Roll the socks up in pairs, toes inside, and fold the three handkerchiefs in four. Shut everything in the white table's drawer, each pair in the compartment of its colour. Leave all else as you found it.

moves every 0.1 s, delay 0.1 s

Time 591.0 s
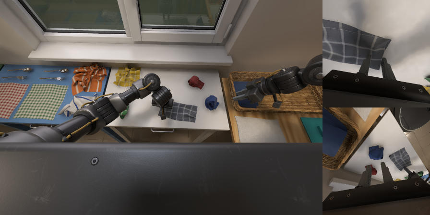C564 R591642336468591524440500420028e651556275 L501681341505597524402500519031e440618304 E500564

hold
hold
L502500500
L503501500
L504502499
L504503499501499500500
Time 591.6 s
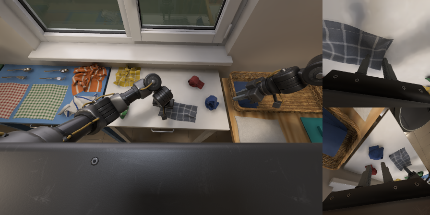C564 R591642336468591524440500420028e651556275 L502681341505597523402500519035e441618303 E500564

L502503500
L500503500
L500502500
hold
hold
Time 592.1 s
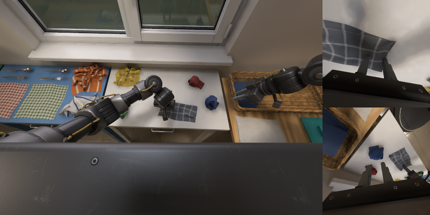C564 R591642336468591524440500420028e651556275 L503683340504597524402500518035e441618303 E500564

hold
L500501500
L500502500500500500495
L499503500
hold
L500503500499500500495
L500503500
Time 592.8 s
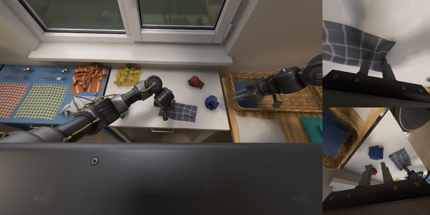C564 R592642336468591524440500420028e651556275 L504683341504597524402500518030e441618303 E500564

hold
L500502500500500500495
hold
L500502500500500500497
hold
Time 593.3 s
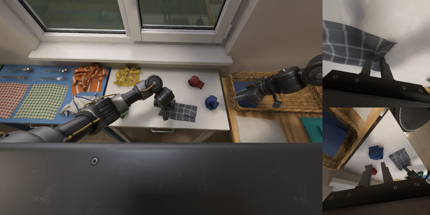C564 R591642336468591524440500420028e651556275 L504683341504597524402499518023e442618303 E500564

L500502500500500500495
hold
L500503500500500500497
hold
L500502499500500500496
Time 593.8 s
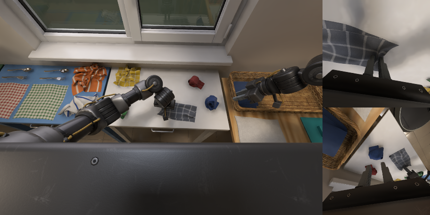C564 R591642336468591524440500420028e651556275 L504683341504597524402499518013e442618303 E500564

hold
L500503500500500499497
hold
L499502499499500500506
hold
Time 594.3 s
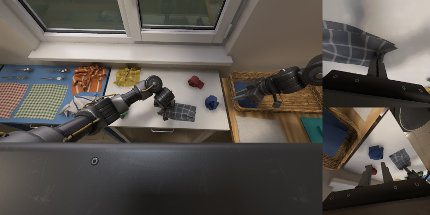C564 R591642336468591524440500420028e651556275 L504683341504597524402500518003e441618303 E500564

hold
L500503500
L499503500500500500497
hold
L499502500
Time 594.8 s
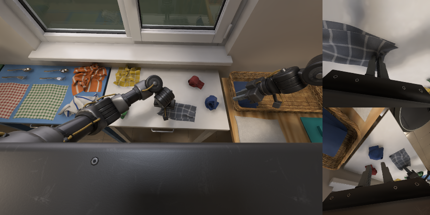C564 R591642336468591524440500420028e651556275 L504683341504597524402500518007e442618304 E500564

hold
L500503500
hold
L500503500500500500497
hold
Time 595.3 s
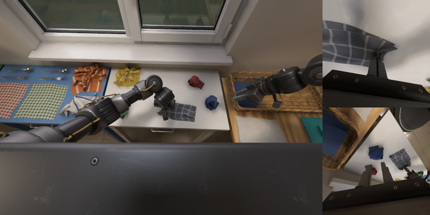C564 R591642336468591524440500420028e651556275 L504683341504597524402499518002e442618303 E500564

hold
L500499499500501500505
L501495499
L504489500500500499500e504495505
L507485499500500499500e502478523
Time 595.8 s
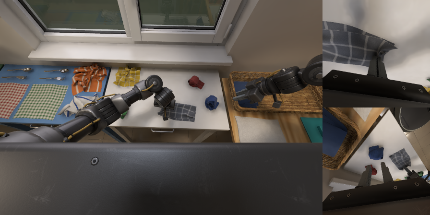C564 R591642336468591524440500420028e651556275 L504682340504597524402499519002e442618303 E500564

L507485498e502468532
L506487498e504469528
L506491498e506478518
L504493498e505486511
L502496499
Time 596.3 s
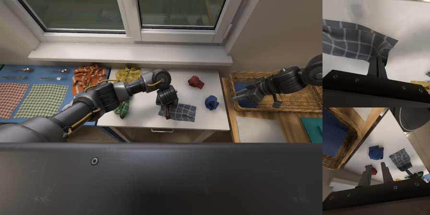C564 R591642336468591524440500420028e651556275 L507676339505597524402500519002e444606315 E500564

hold
hold
hold
L499505500500500500490
L499509501e499498502
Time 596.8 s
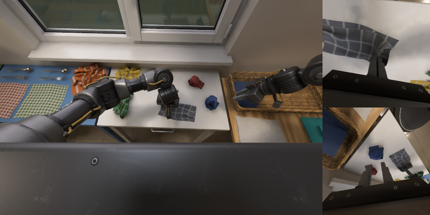C564 R591642336468591524440500420028e651556275 L508674339505597524402500519002e445604316 E500564

L499513501e499496503
L500514501500500500500e499499501
L499513500e499502498
L499509499500500500510
L498505500500500500506
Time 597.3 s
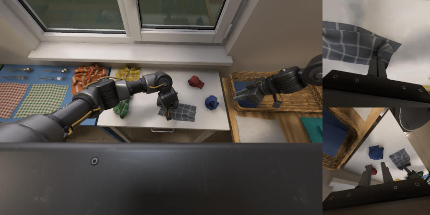C564 R591642336468591524440500420028e651556275 L508681340504597524402500519002e444604316 E500564

L498503501500500500512
L497500501
L496500500500500500522
L496500500
L497500501500500499518
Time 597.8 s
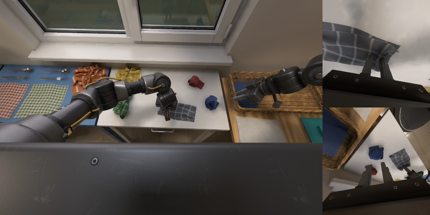C564 R591642336468591524440500420028e651556275 L506682340504597524402500519021e443605316 E500564

L496499501
L496500500500500500505
L497500500
L498500500
hold
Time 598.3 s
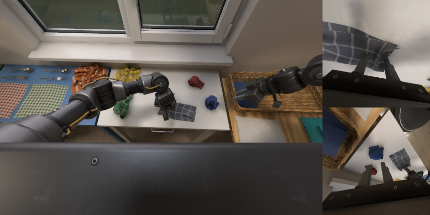C564 R591642336468591524440500420028e651556275 L504682340505597524402500519045e441605316 E500564

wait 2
L500501500
L500504500
L500505501
L500505501
L501504500500500500495
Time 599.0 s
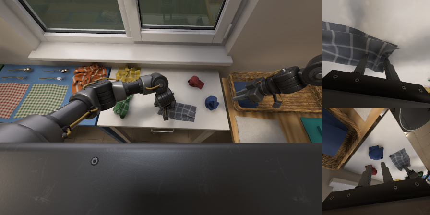C564 R591642336468591524440500420028e651556275 L504683341504597524402500519045e441605316 E500564

L502504500
L503504500
L503504499500500500495
L503503499500500500495
L504503498499500499495
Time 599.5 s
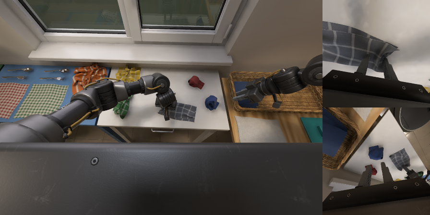C564 R592642336468591524440500420028e651556275 L506683341504597524402499519035e442605316 E500564

L504504499499500499495
L504504499500500500495
L504503498500500500495
L504503498500500499495
L503503499500500499495
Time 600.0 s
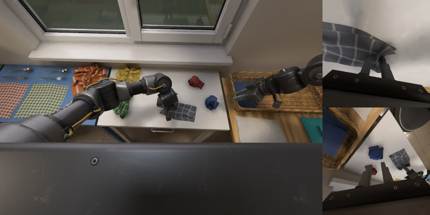C564 R592642336468591524440500420028e651556275 L508683340504597524402499519023e444605316 E500564

L503504499500500500495
L503503499499500500495
L501503499499500499495
L500503500500500499495
L500504500500500500500
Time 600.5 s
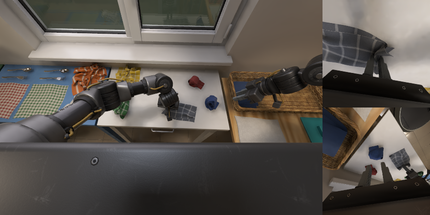C564 R591642336468591524440500420028e651556275 L509683340504597524402500519012e445605315 E500564

L500504499500500500497
hold
L500503499499500500497
hold
L499504500500500500500
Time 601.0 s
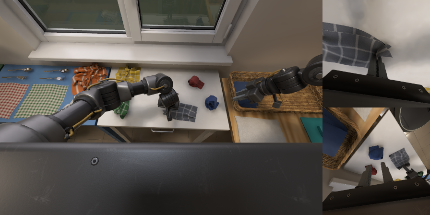C564 R591642336468591524440500420028e651556275 L509683340504597524402500519003e445605315 E500564

hold
L499504500500500500497
hold
hold
L499504500500500500505
Le498508494
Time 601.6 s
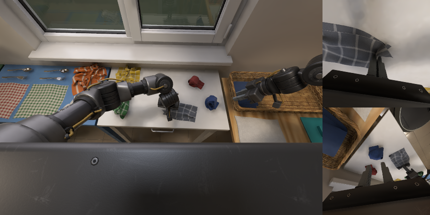C564 R591642336468591524440500420028e651556275 L509683340504597524402500519003e445605315 E500564

Le498518485
Le499525478
Le500526475
Le501525474
Le502524473
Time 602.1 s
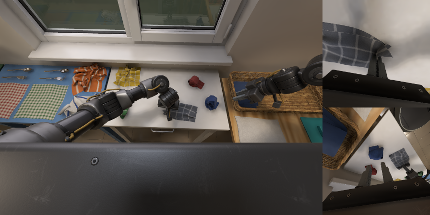C564 R592642336468591524440500420028e651556275 L509683340505597524402500519003e445614308 E500564

Le503523472
Le503521472
Le502519473
Le501516475
Le500514477
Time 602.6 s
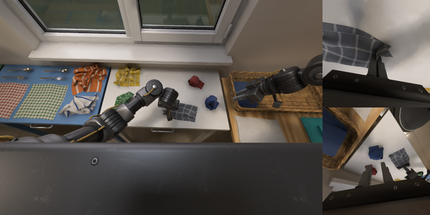C564 R591642336468591524440500420028e651556275 L509683340505597524402500519003e448625294 E500564

Le498512480
Le497510482
Le497509484
L499504500500500500500e497508485
Le497506487
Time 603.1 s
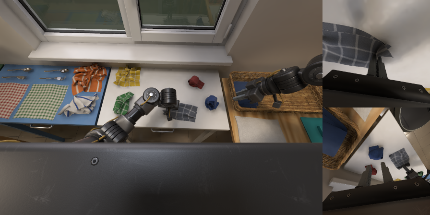C564 R592642336468591524440500420028e651556275 L509683340505597524402500519003e449631283 E500564

Le497505489
Le497505490
hold
Le499503492
hold
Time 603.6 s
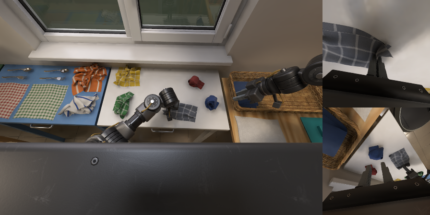C564 R592642336468591524440500420028e651556275 L509683340505597524402500519003e448633277 E500564

Le501502493
L499499499
L501492498
L503483499
L505476499500499500500
